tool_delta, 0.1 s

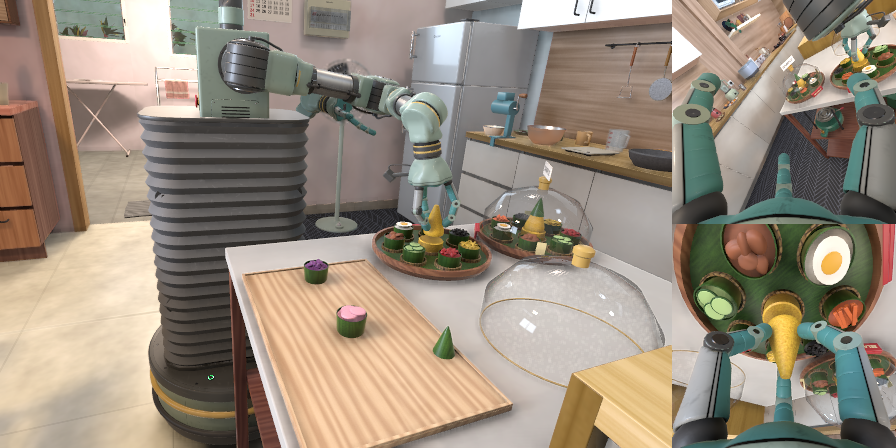R 239 306 874, 20 98 -4, 74 -12 66, 34, tips 0 -24 147, 22 13 147, -22 12 147. L 102 112 1334, 75 7 -66, -66 11 -74, 142, tips 0 82 147, 71 -41 147, -71 -41 147. Base. Camera 1110, 2 35 94, 100 -5 0

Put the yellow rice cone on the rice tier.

R501498508501499501485t500506498i493497497m507495497 L500500500500500500500 B500500500
